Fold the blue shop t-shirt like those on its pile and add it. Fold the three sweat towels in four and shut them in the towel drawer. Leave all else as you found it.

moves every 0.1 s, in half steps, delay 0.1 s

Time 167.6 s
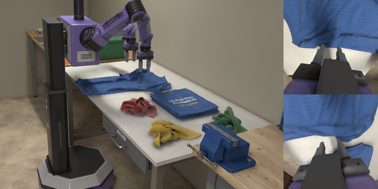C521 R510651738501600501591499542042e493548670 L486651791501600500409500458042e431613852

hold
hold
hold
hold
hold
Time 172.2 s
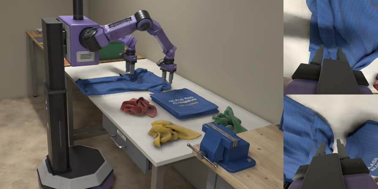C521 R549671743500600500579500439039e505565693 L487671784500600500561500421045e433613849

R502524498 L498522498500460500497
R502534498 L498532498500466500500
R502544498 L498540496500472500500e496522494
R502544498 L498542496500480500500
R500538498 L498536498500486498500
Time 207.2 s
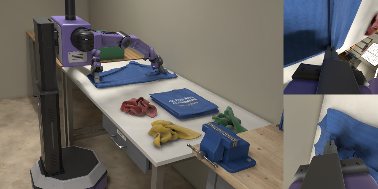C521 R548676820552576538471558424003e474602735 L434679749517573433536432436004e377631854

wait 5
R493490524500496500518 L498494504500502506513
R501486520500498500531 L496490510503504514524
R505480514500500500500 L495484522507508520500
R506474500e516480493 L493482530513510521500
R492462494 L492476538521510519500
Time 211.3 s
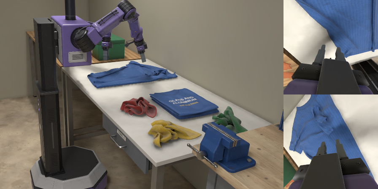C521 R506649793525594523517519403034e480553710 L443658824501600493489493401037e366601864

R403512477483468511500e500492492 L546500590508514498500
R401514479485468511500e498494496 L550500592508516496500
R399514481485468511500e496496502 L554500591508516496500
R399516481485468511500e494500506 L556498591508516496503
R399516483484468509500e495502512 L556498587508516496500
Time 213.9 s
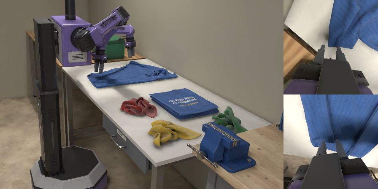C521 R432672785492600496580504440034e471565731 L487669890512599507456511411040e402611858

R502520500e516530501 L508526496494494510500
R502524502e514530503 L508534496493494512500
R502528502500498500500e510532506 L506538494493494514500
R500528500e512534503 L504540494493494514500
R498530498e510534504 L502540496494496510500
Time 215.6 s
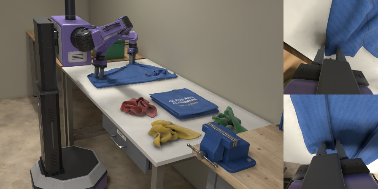C521 R432682785492600496581504441034e477578732 L489682888501600500460501408039e415614850

R496500504 L498504496
R496500504500502500496 L498504494500500500495
R496500504e500508502 L498502494
R494500504500500500495e504514500 L496502494500500500495
R494500504500500500500 L498504494
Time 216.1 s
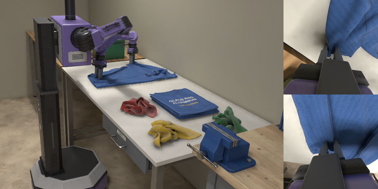C521 R431682785492600496580504440017e476579732 L488682887501600500460500408020e413614851

R496500504500500500496 L498504494500500500495
R496500504 L496504494
R496500504500500500496 L496504494500500502496
R494500504 L496504494
R494500504500500500497 L498504494500500500497
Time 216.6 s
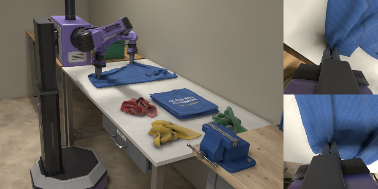C521 R430681786493600496580504440009e476580733 L487682886500600500460500408011e412614851

Re500508502 L498504492
R496500504 L496504492498500500500
R496502504
R496502504 L496504494
Re502508500
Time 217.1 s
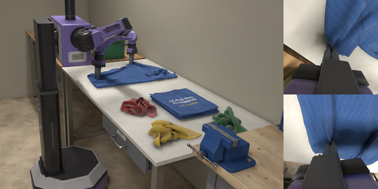C521 R429681787492600496580504440004e476581733 L487682885500600500461500408007e411615852

R498500500
hold
hold
hold
R498498500500502502500 L506490502502498498500
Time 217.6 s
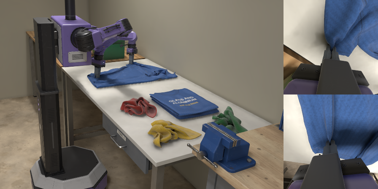C521 R428681787493600496580504440004e476582733 L487682885500600500461500408007e410615852

R498494500502504502500 L514474505504496496500
R496490498504504504500 L526454507506494492500
R496486496504504504500 L532440504506492490500
R496486494506504504500 L536432500505490488500
R494486494506506504500 L536432496505488486500e498482506
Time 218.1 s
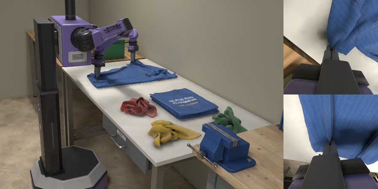C521 R428680787490600499579507438004e477580731 L491674886505600503465505407007e411611853

R492488494506508506500 L538432492505480486500e498484504
R492490494506510508500 L539432484503472484500e500482506
R490490494508510510500 L541430476501466484500e504482504
R492490492508510510500 L545430470501466484500
R490490492508510510500 L544434462499466484500
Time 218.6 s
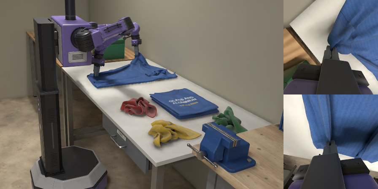C521 R426677786485599505574514434004e480579728 L500659882515599507484510402007e411607854

R490492492508510508500 L546440458499466484500
R492492492508510508500 L542450454499464486500
R492494492508510508500 L542460452499464484500
R494496492506510510500 L536472450497464484500
R494498492506508510500 L534482450495464484500e504502496
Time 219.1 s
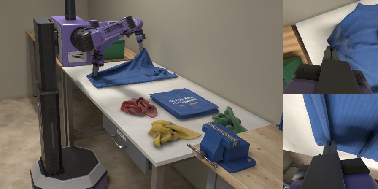C521 R424676784480597512568522430004e483577725 L509649873524596512510510401007e413604854

R494498492506508510500 L530488451491464482500e504506498
R494498492506508510500 L530492451489464483500e506510496
R494498492506508510500 L530492451489464483500
R496498492506508508500 L532494448489462483500
R498498492506508508500 L531494446489462483500
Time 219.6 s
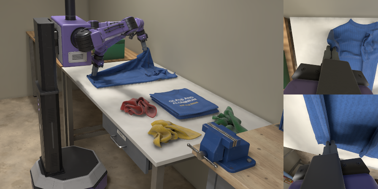C521 R423675783474595517562530427004e485577721 L515647863532594513537501407007e414605853

R496498490506508508500 L531494446489462481500
R498498490506508510500e517506479 L530494449489464481500e510508494
R498498490506506510500e517508477 L530496449489464483500
R498498492508508510500e517508477 L532498448487464483500
R500498492508508508500 L531500446487464483500
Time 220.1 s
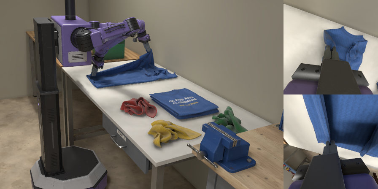C521 R423675781470592523556537426004e488578717 L521646852540590516559488421007e416606851

R500500490508508510500 L531506444485466483500
R500500490508508510500 L529510445481466483500
R499502488508506510500 L529518443479468483500
R501502488508506510500 L529524443479468483500e515520483
R501502488511506512500 L529532443479468483500e515526481
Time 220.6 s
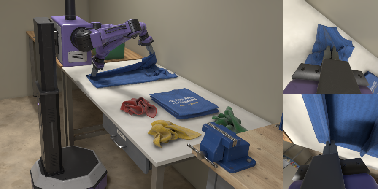C521 R423675779465589531549545426004e491579712 L528649841547587515574470440007e420608848

R502502490511508512500 L527536445479468481500e515528481
R500504492511508512500 L527538447479468481500e513528481
R500504494511508512500 L525540447479470483500e511528479
R500506496511508512500 L524544451481474485500
R498506496513506511500 L522548451481478485500
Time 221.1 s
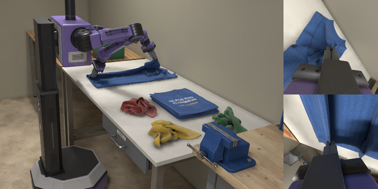C521 R423676777460583539541555427004e495585706 L534657829554583514581454463007e423613844

R498510498513506511500 L522556455481482485500
R498512498513506511500 L520558457483484487500
R500512500510506510500 L516552465485488489500
R500510498508506508500 L511540473490490492500e505528482
L507524486494494494500e502518490
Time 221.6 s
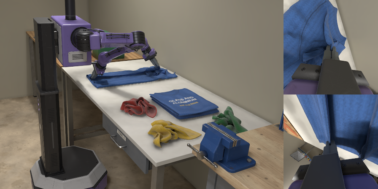C521 R423678777456576548534563430004e498595698 L538668821560580511579443478007e424619839

Le500512494
hold
hold
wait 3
L500504496502500502500
R498502502502500500500 L502508492504500502500
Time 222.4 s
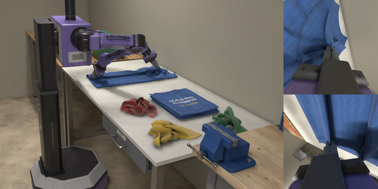C521 R423678777456575549532564430004e498596697 L538669820560579511579442480007e425621839

L503512486506500502500
R500504500504500502500 L505516484508500504500
L505518482508500504500
R500504500504500502500 L505518482508500504500
L503514484506500504500
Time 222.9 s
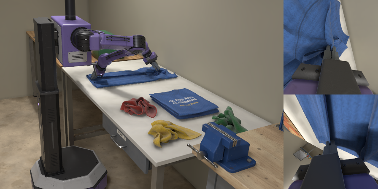C521 R423679777455574550532566432004e498598695 L539672817559580514580445477007e427621835

L503510488504500502500
hold
L500504496502500500500
L500502498
hold
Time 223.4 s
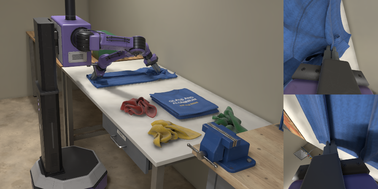C521 R423679777455573551532566432004e498599695 L539674816558580517581447476007e429621834

hold
hold
hold
R494494508500500502520 L510492498500502500519
R493484514500498502524 L518484493500500500524
R500472508 L512472491
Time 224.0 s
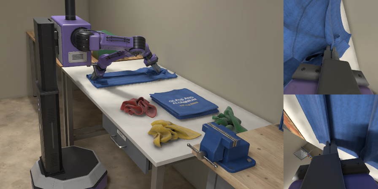C521 R422678778454573551531567433026e498598696 L540674815558580517581447475029e430620833

R512464493500500500500 L496462490500500500500
R519454481498500498500e503432486 L480452491502504502500e489490521
R521452473496498494500e498412490 L469444489504508504500e485488527
R521452475490496490500e484386509 L469442489506514508500e485484525
R519456477483494489500 L472442493508520510500e491478522
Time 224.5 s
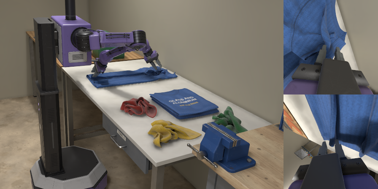C521 R425670775455574550533565432028e498584695 L538665813557580516581448472031e428618836

R517456479481494487500 L476442493511526512500e497472518
R517458481479492485500 L478442495513528513500e499470516
R513458483479492485500 L480438493513528513500e503468512
R509460484479492485500 L484440493513526513500e504470508
R505466488483494489500 L488446495511522512500
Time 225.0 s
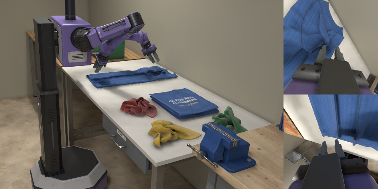C521 R428662772461584538542553426028e493567698 L533654812554583513579456456031e428613839

R504474492488494493500 L492460498508518510500
R500484498492496496500 L496476500
hold
R500498500
hold
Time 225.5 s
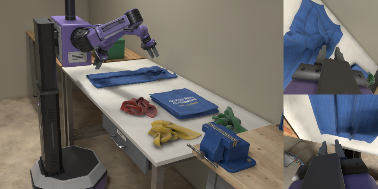C521 R429657770464589529547544424028e491563697 L532646811550586511575464445031e428609840

hold
B499500500
B492500502
B479500504
B463500508
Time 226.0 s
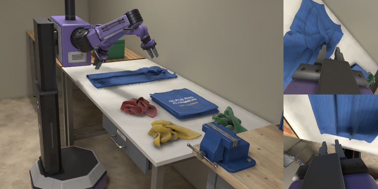C521 R427657769464589529547544424028e488563696 L529647811549586512576464445031e425609838

B451500511
B442499513
B439499513
B441499512
B447499510
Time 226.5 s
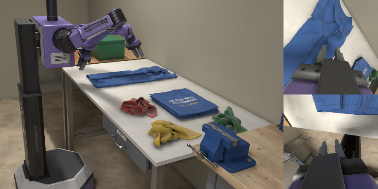C521 R398657758463589528551544426028e464563688 L498646804550586514578464448031e394609828

B457500508
B471500505
B487500503
hold
hold
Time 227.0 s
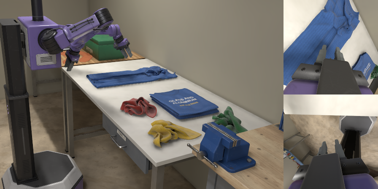C521 R385657752463589527552544427028e452563684 L485645800550586515578463450031e381609822

hold
hold
hold
hold
hold
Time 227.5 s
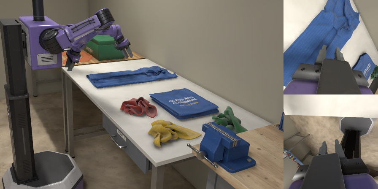C521 R386657753462589527552544427028e453563684 L485646800549586515579464450031e381609822

R512500499500496498500 L492502500502508504500
R520498497500490496497 L480500497504516506496
R532496496500486492500 L468500496508526510500
R540494496500482490496 L460502496511532514497
R548496496499480488500 L458506498513536515500
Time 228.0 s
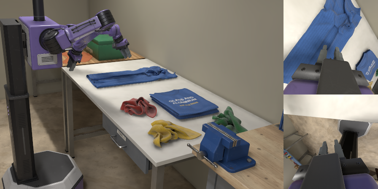C521 R391657752464590524558542431023e454564681 L482646800547587512573469439025e379608824

R550496494499478488500 L456506496511536517500e481504515
R550496494501478486500 L454506496511538517500
R548496496501478486496 L454506496511538517495
R548498496501478486500e507510482 L454508496513538515500
R546498496499478488500e507512484 L454510498513536515500
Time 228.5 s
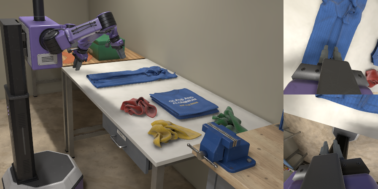C521 R401656751469593520572537441019e456566676 L472648799539592508557483420020e374608828

R548498496499478488500e507510484 L454510498513538517500
R548498496499478488496e505506486 L456510498513538517496
R546500494499478486500e504504490 L456510496511538517500
R546500494499478486500 L456512498511536517500
R546500494499478486500 L456512498511536517500
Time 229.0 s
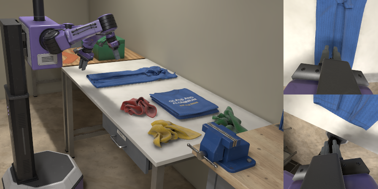C521 R411656750475596515584529454015e458568673 L463650799530595507534496406016e371608830

R546500496499478488496 L456512498513538515496
R546500496499478488500 L456512498513538515500e486502509
R544502496499478488500 L456514498513538515500e488504507
R544500496501478488500 L456514498511538517500e488504507
R544500496501478488500 L458512500511538515497e486504507
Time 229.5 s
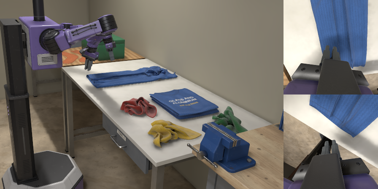C521 R420656750481598512592522468011e458569671 L454652798522597509507507401012e368608832

R544502494499474488500 L458514498507538514500
R546504494497472488497 L456514496503540512500
R548508494498470490500 L454516496501540512500
R548510494498468490500 L452518498500542510500
R550514492498468492500e508522492 L452520498500542510500
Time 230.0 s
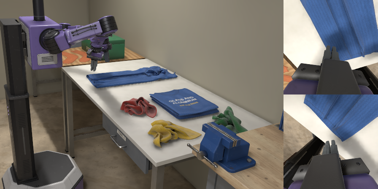C521 R430657749487599508598514487006e459570670 L444655798515599506478510403008e363609835

R550516492498468490500e508524494 L452520496498542510503
R550520492498468490500 L452522496499540512503
R548522492498468490503 L454524496499540512497e472516507
R546526494498468492503 L456526498500542510500e474518505
R542528494498468492491 L458530498500542510495
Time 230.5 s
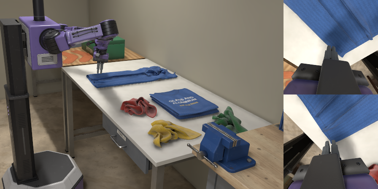C521 R440661747492600503599508510009e460575669 L435660797509600502450506414003e357612837

R540532496498468490500 L462532498500542510500
R536532496498468490500 L464536498498540510500
R530536497498468490500 L470538497498540510500
R524538499498468492500 L474542497498540510500e490522496
R518550499498470492500 L482550495500542508500e494530492
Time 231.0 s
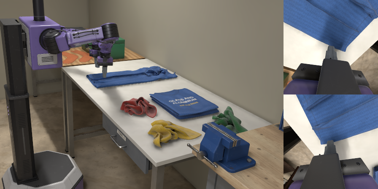C521 R447668746497600500594502533000e461579670 L427668797502600500426502433000e353615837

R512556501500472494500 L488558497500542506500
R506558502500476496500e505540512 L494558496500536502500
R504550502500482498500 L496552498500526502500
R502534500500490500500 L498534498500516500500
hold
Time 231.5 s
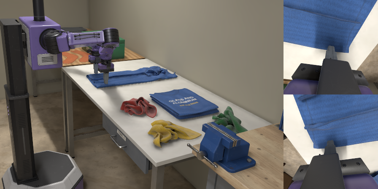C521 R449679747500600499588500547000e462586673 L426679796499600500412499452000e352620836

hold
hold
hold
R498502500 L500504498
R500508500 L502508494
R500510500 L504512492
